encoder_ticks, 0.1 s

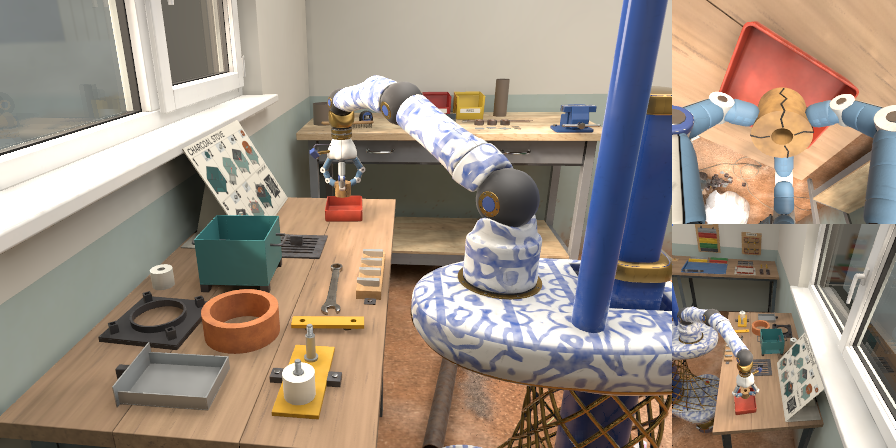R joints 47 59 -17 44 15 78 26, 432 -509 86, 0 -1 -100, 9 -100 1, 43, tips 0 -31 133, 25 14 133, -25 14 133. Torso joints 513. Base. Camera 251 930 523, 13 -92 -36, -99 -13 -2
2587,2719,1852,2550,2216,2937,2338,43,0,-31,133,25,14,133,-25,14,133,513,0,0,2048

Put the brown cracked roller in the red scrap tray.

2588,2722,1853,2561,2217,2923,2335,28,0,-26,131,18,10,130,-17,10,129,513,0,0,2048
